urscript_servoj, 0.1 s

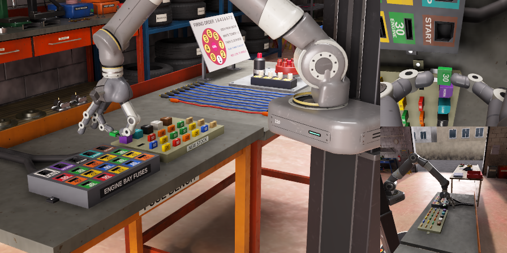R joints 39 42 -24 94 7 56 -20, 383 -492 44, 0 0 -100, 39 -92 0, 26, tips 0 -28 158, 30 110 168, 0 21 159, -30 110 168. Torso joints 774. Base. Camera 1146 989 563, -55 -78 -29, -82 58 -2
servoj([0.6772, 0.7366, -0.4275, 1.6463, 0.1211, 0.9794, -0.3571])
rq_move(212)
set_thumb([0.000, -0.028, 0.158])
set_index([0.030, 0.110, 0.168])
set_middle([0.000, 0.021, 0.159])
set_ring([-0.030, 0.110, 0.168])
set_torso([0.774])
set_base([0.000, 0.000, 0.0000])

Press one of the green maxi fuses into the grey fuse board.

servoj([0.6393, 0.7349, -0.4749, 1.6339, 0.1378, 1.0172, -0.2241])
rq_move(238)
set_thumb([0.000, -0.026, 0.157])
set_middle([0.000, 0.018, 0.158])
set_base([0.000, 0.000, -0.0003])
